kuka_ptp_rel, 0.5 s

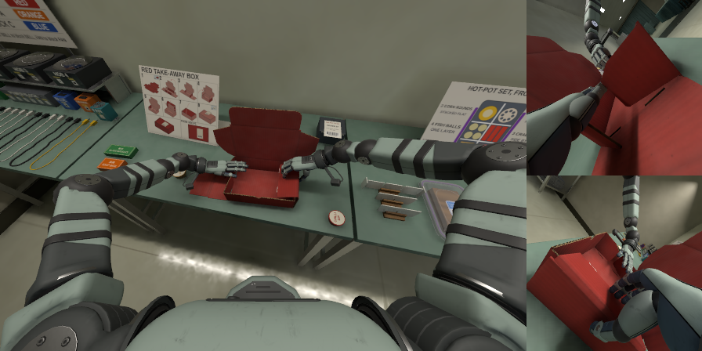R joints 112 40 40 95 1 -31 -98, 508 -110 892, 4 24 -97, 14 96 24, 48, tips 13 9 104, 17 70 105, 4 70 105, -11 70 102. L joints 85 39 53 67 -14 -50 -104, 552 135 828, 6 -47 -88, -9 88 -47, 24, tips 47 -87 63, 22 -120 81, 4 -129 85, -15 -121 84. Torso joints 707. Base. Head 0 54. Camera 127 -1 1431, 59 0 -81, 0 -100 0

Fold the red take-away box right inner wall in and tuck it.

R: PTP_REL {A1 -2.69, A2 -5.35, A3 -0.39, A4 -2.48, A5 4.10, A6 3.37, A7 -0.53}
R: GRIP(48.5)
L: PTP_REL {A1 0.05, A2 0.00, A3 -0.05, A4 0.13, A5 0.03, A6 0.13, A7 -0.04}
L: GRIP(25.1)
L: SET_ring({ring_x -0.9, ring_y -3.0, ring_z -3.8})
